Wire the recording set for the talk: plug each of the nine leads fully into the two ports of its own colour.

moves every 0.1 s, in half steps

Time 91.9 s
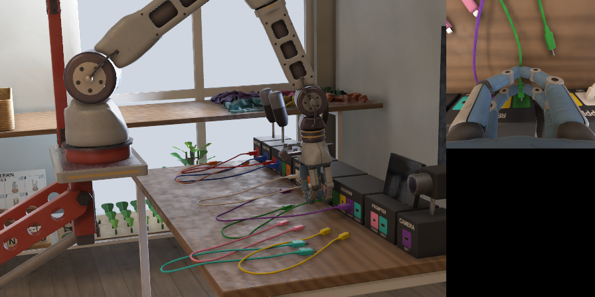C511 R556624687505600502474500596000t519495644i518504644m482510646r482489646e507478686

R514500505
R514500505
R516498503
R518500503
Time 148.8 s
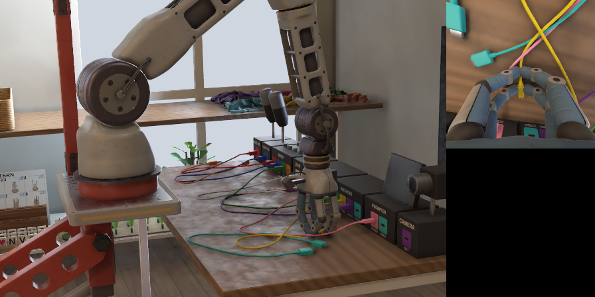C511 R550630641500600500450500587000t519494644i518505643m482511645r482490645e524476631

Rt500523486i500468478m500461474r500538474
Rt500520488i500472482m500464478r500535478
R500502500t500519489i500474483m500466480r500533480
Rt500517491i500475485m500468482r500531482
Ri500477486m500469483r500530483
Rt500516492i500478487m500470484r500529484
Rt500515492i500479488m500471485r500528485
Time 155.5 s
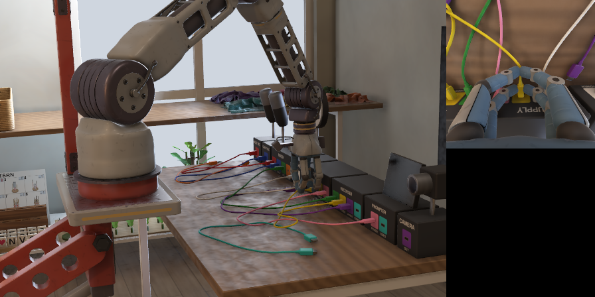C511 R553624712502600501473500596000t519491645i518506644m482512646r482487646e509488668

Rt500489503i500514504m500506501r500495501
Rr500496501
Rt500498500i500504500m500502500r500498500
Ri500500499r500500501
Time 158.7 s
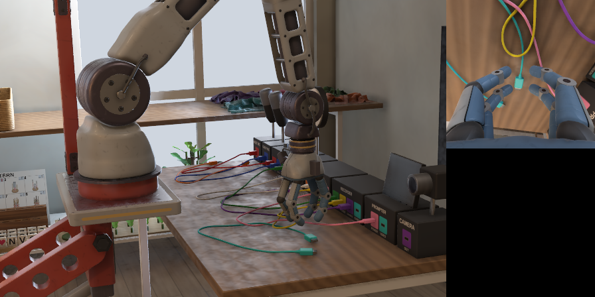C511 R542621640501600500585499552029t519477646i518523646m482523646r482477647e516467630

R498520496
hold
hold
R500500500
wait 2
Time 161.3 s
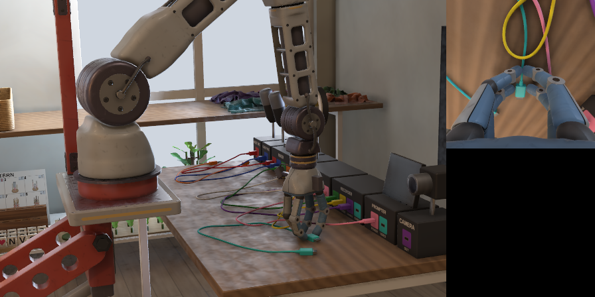C511 R542629639500600500579500562000t519496648i518510648m482517646r482482646e522474632

Rt500536472i500452460m500453467r500546469
Rt500537469i500449454m500451462r500548463
Rm500452462r500547464
Rt499535471i500451456
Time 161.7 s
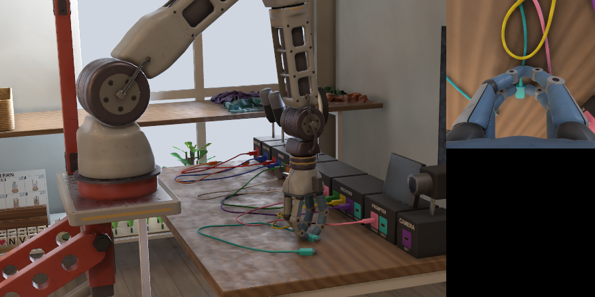C511 R542629639500600500579500562000t519500645i518508646m482514645r482485645e522474632

hold
Rm500453463
hold
R500502500
R500486500
R500468500500498500500
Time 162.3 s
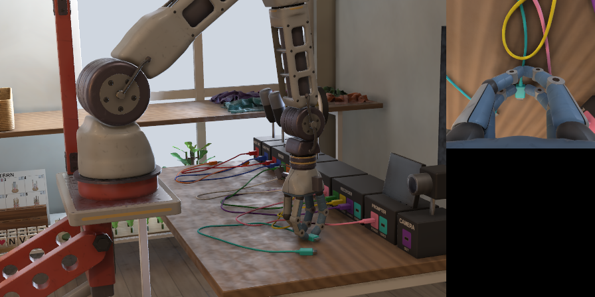C511 R542629639500600499579500562000t519500645i518509646m482514645r482485645e521473632

R502456502500490500500
R503458506500478500500
R505466509500468500500
R507472513500464500500
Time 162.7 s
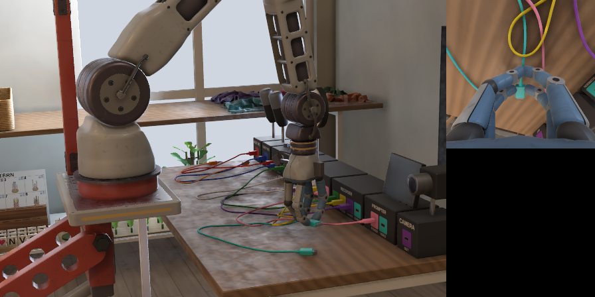C511 R543621640500600500572500569000t518500645i518509647m482514645r482485645e516467630

R511480515500464500500
R512484517500464500500
R514488519500462500500
R516490522500462500500
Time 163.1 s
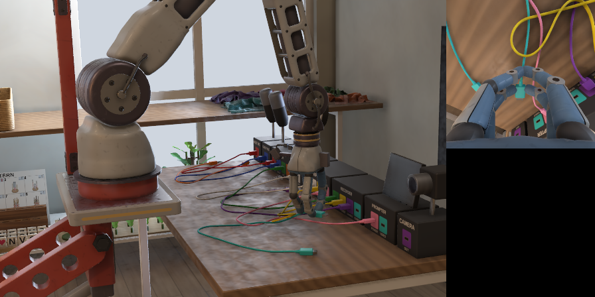C511 R545617643500600500549500587000t518500645i518509647m482514645r482485645e514465631

R516496522500464500500
R518498522500464500500
R516500520500462500500
R518500520500462500500
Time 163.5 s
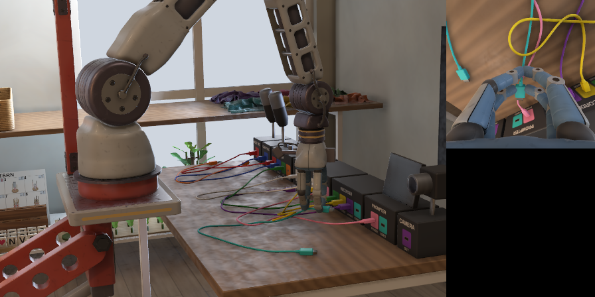C511 R548616648500600500525500597000t518500645i518509647m482514645r482485645e514466633

R518500520500464500500
R518500522500464500500
R518502520500462498500
R520504520500462498500
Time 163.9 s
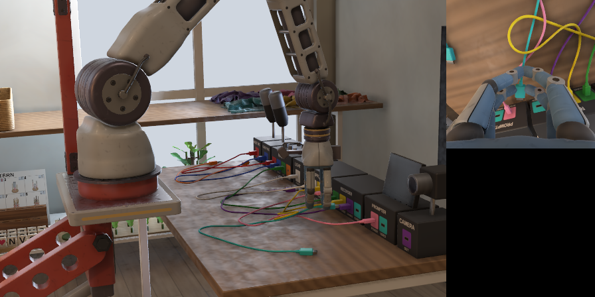C511 R552617652500600500499500600000t518500645i518509647m482514645r482485645e515468635

R520506520500464500500
R520508520500466500500
R522516522500472500500
R522524522500480500500
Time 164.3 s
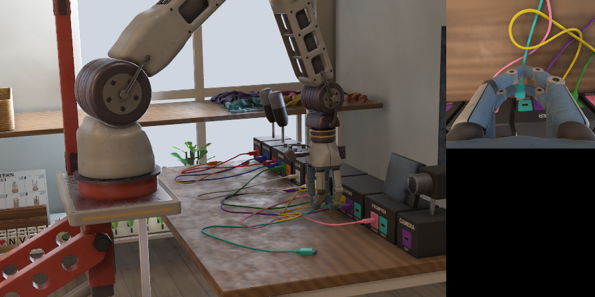C511 R556618656500600500476500597000t518500645i518509647m482514645r482485645e517471637

R519528516
R511526507
R512516503
R512506503
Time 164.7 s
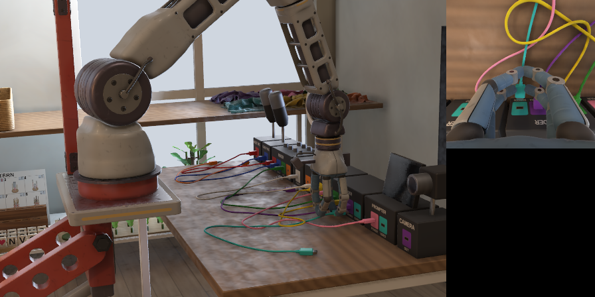C511 R559624658500600500472500596000t518500645i518509647m482514645r482485645e520476639

R512498503
R510500503
hold
R504500502
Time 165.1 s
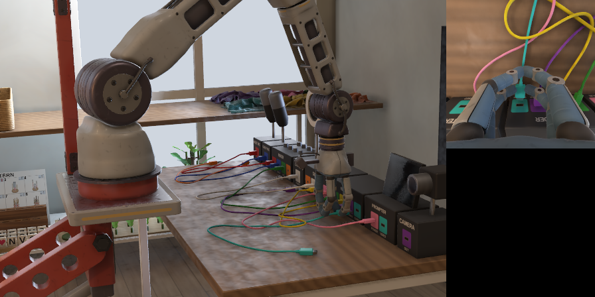C511 R561624659500600500472500596000t518500645i518509647m482514645r482485645e521477639

hold
hold
hold
R502500498500498500500
R508498499500494500500
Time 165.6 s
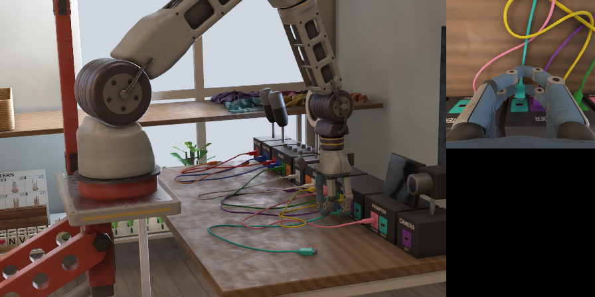C511 R562623659500600500472500596000t518500645i518509647m482514645r482485645e521477639

R512498499500492502500
R512498499500494502500
R510500501500496502500
R510500503
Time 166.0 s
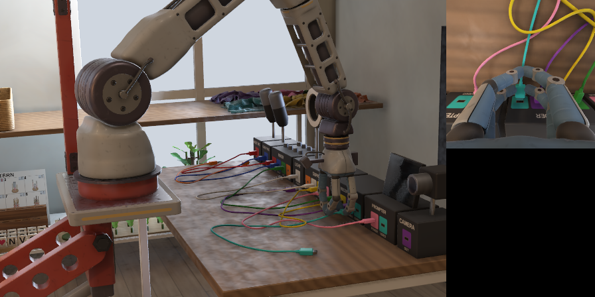C511 R564623658499600500468500595000t518500645i518509647m482514645r482485645e522477639

R512500503
R512498501
R512498501
R514498503
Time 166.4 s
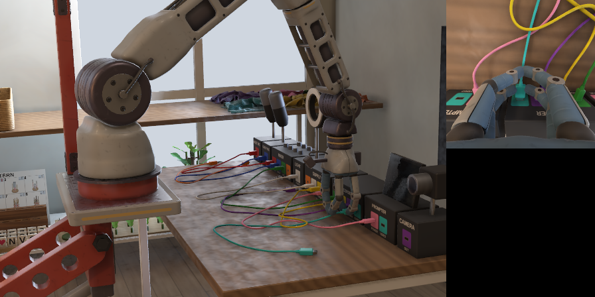C511 R565623659499600500467500595000t518500645i518509647m482514645r482485645e522478639

R516498503
R520498506
R522500506
R524500506502500496500
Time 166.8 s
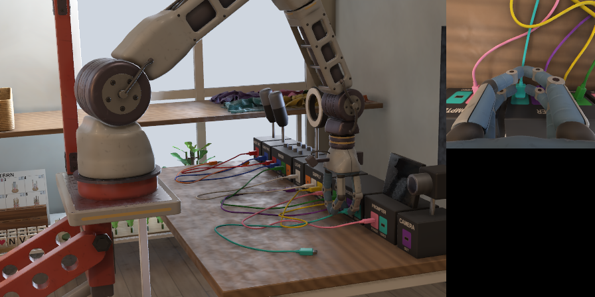C511 R567623659498600499467500595000t518500645i518509647m482514645r482485645e523479639

R524500506
R523498508i500450455
R523498508
R500502500500500500500
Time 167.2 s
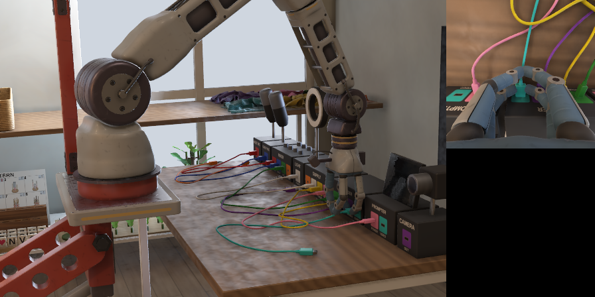C511 R568623659498600500467500594000t518500645i518509647m482514645r482485645e523480639

R500500500500500498500
hold
hold
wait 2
R500498502500500498500t500534472r500546465
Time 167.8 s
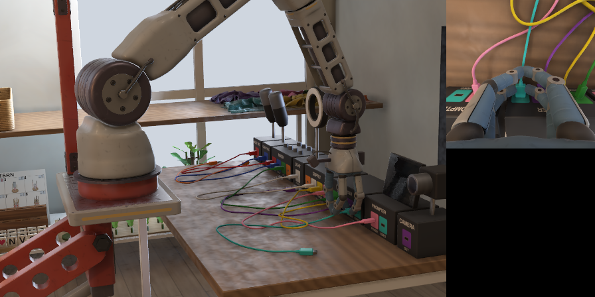C511 R567623659498600500467500594000t518500645i518509647m482514645r482485645e523479639

Rt500527479i500457466m500459472r500540474
Rt500505493i500480488m500479490r500521491
R502500500t500485500i500505499m500501500r500500501
Rt500481501i500511500m500506501r500495501
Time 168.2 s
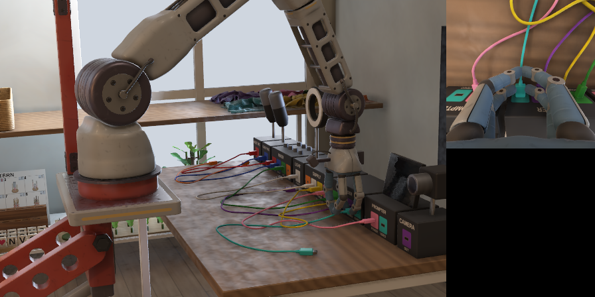C511 R567623659499600500467500595000t518495644i518507645m482515646r482484646e523479639

R500500500t500484502m500506501r500495501
Rt500491502i500510502m500505501r500496501
Rt500498501r500498501
Rr500500501
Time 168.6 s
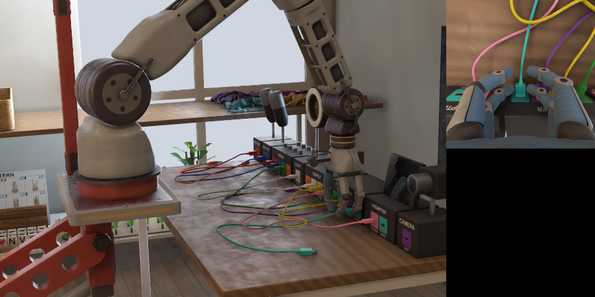C511 R567623659499600500467500595023t518480647i518519647m482518646r482479647e523479639

Rm500504501r500501500
hold
R494494497
R482480494m500505502
R468470479500502500500t500497500i500503500m500507501r500497500
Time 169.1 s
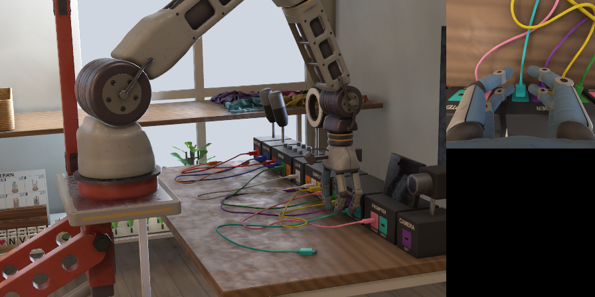C511 R565620659499600500467500595023t518480647i518520647m482522647r482480647e522477638

R454470456500508500500m500503500
R446478433500518500500i500503500m500500499
R441488418500528500500
R440496412500532500500
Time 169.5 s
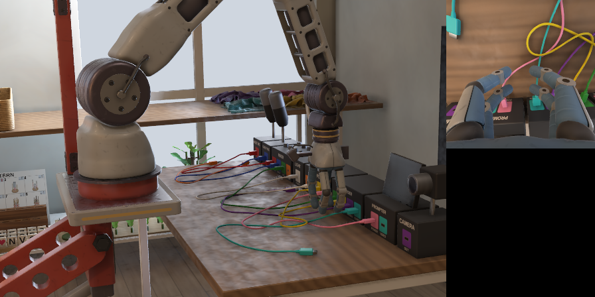C511 R554616645500600500481500598029t518478647i518523647m482523647r482477647e517468631

R440500408500536500500
R440500408500536500500
R440500408500536500500
R444502412498532500500
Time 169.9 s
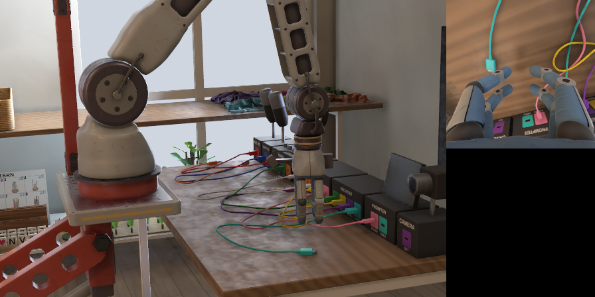C511 R542616627500600501506499600029t518477647i518523647m482523647r482477647e515463621

R449506419498528500500
R458516432498520500500
R469524449
R481530468
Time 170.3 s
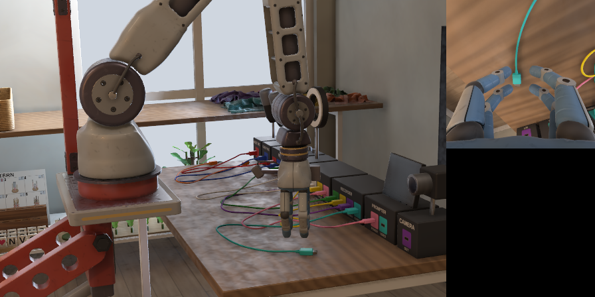C511 R534620614501600500517500599029t518477647i518523647m482523647r482477647e516463613

R491528485500500500500
R498520496
hold
hold
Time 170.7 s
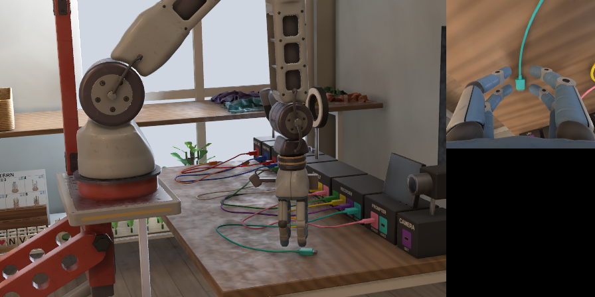C511 R534623613501600500517500599029t518477647i518523647m482523647r482477647e520466612

hold
R500500500
R500502500
R500512500
R500522500t500503500i500498500m500498500r500502500
R500530500t500506500i500494500m500495500r500506500
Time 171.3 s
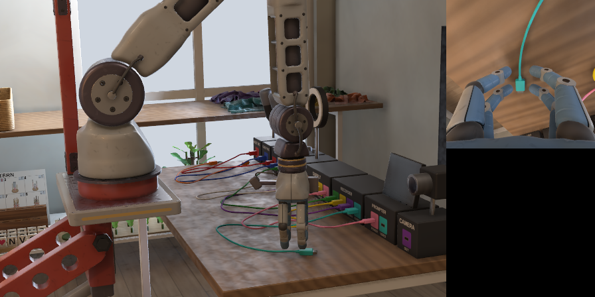C511 R534625613501600500517500599029t518478647i518523647m482523647r482477647e522468612

R500528500
R500522500t500506500i500494500m500495500r500506500
R500512498t500506500i500494500m500495500r500506500
Rt500506500i500494500m500495500r500506500
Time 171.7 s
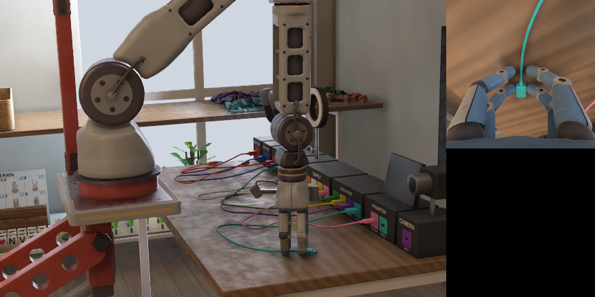C511 R534629613501600500517500599015t518485647i518516647m482518647r482484647e525472612

R500506500t500506500i500494500m500499500r500501500
R500506502500500500500t500506500i500494500
Rt500506499i500494499m500500499r500500499
Rt500506500i500494500
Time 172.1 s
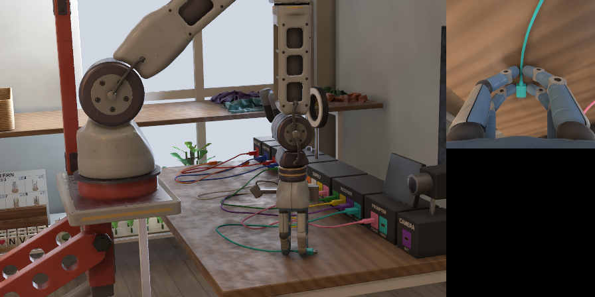C511 R534629613500600500517500599002t518492647i518510647m482518647r482484647e525472612

Rt500505500i500494500
Rt500505500
R500506500t500507499i500493499
Ri500492499
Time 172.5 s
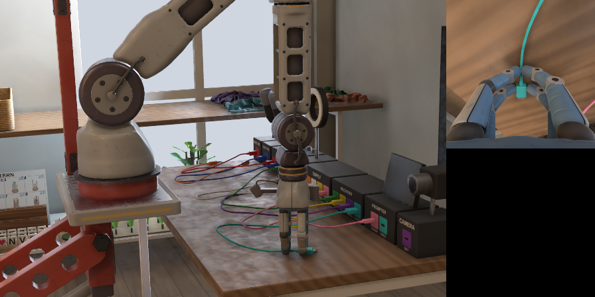C511 R534629613500600500517500599000t518494648i518509648m482518647r482484647e525471612

Rt500510495i500487494m500490497r500510496
Rt500525485i500465478m500468484r500532483
Rt500537472i500451458m500453467r500547466
Rt500539469i500449452m500450461r500549461
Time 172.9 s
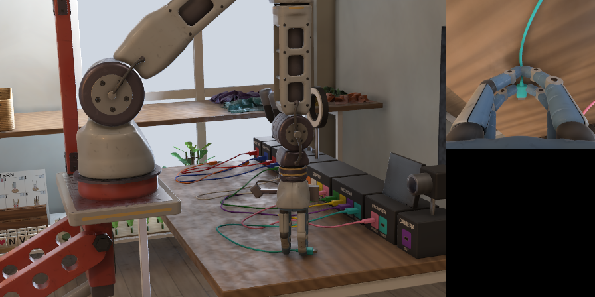C511 R534629613500600500517500599000t518497647i518507647m482516646r482486645e525472612

Ri500451454
hold
hold
R504486502r500547462
R514470505500498500500
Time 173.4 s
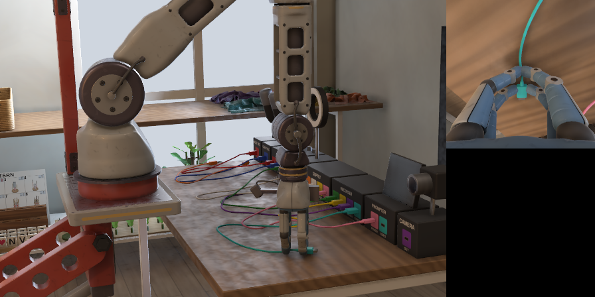C511 R534629613500600500517500599000t519496647i518506646m482516646r482488645e524471612

R537464515500486500500
R560472526500474500500
R575484533500466500500
R581492534500462500500
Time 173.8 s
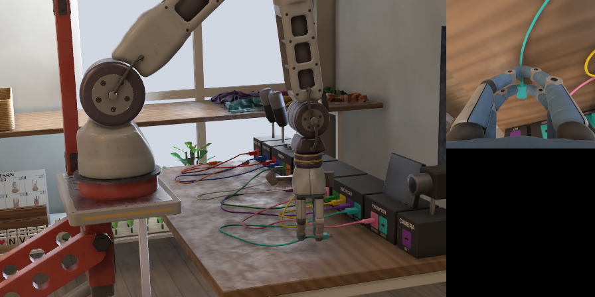C511 R544623617500600500502500600000t518497646i518506646m482516646r482488645e521468614

R583498534500460500500
R581498534500462498500
R573500531500470498500
R564500528500478498500
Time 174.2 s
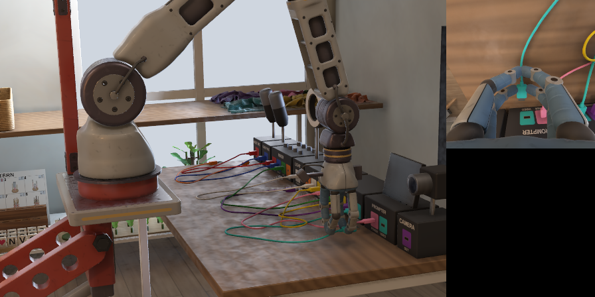C511 R561623624500600500477500597000t518497646i518506646m482516646r482488645e524472617

R548504523
R535504515
R521504508
R516502505
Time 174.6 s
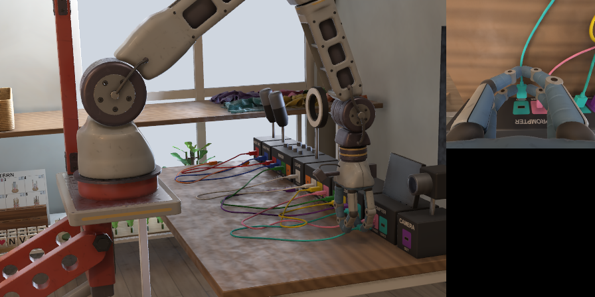C511 R568623627501600500472500596000t518497646i518506646m482516646r482488645e527475619

R512500503
R510498503
R506500501
R504500502
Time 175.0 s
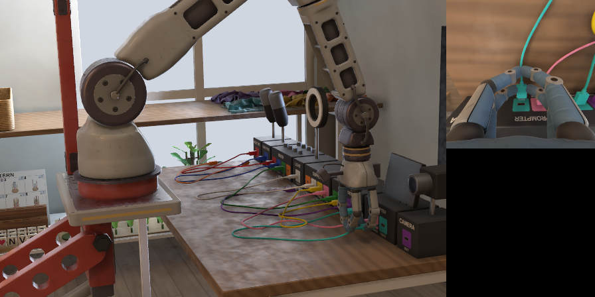C511 R570623628501600500473500596000t518497646i518506646m482516646r482488645e527476619

hold
hold
hold
R502500498
R504500498502498502500
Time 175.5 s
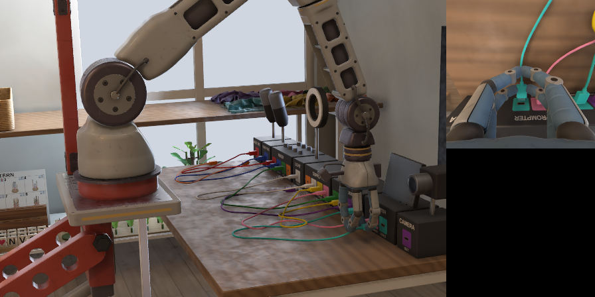C511 R571623628501600500472500596000t518497646i518506646m482516646r482488645e527476619

R508500499504496504500
R510502499504494504500
R512502499
R510502501502498502500
